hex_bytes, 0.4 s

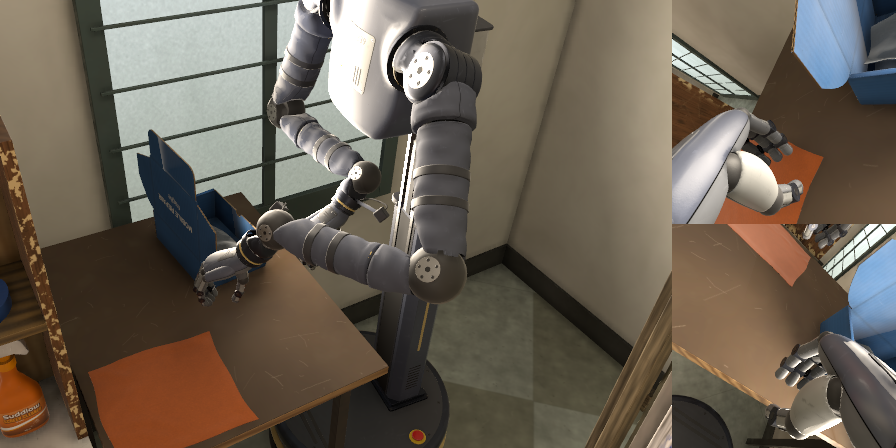R 31 1027 1191, -3 100 2, -85 -2 -52, 30, tips 15 24 124, 21 69 126, 4 69 125, -12 70 122, -27 72 109. L -159 957 990, -2 100 -3, 98 1 -17, 30, tips 15 -24 124, 21 -70 126, 4 -70 126, -13 -70 122, -28 -72 109. Base. Camera 1086, 4 61 79, 100 -7 0

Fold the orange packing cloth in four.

8E6AD880C7FC805741B0880080080080080080080080080080080080080080080040693C9997DF7EF501AF6800800800800800800800800800800800800800800800800800800
